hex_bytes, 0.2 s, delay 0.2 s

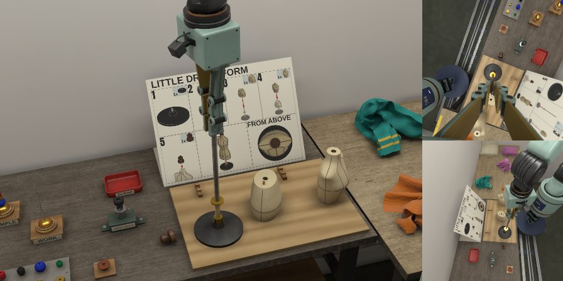R -25 672 990, 1 100 0, -47 0 88, 11. Camera 1009, -3 59 81, 100 4 0

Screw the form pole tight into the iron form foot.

7F5800802806803BE8FFD
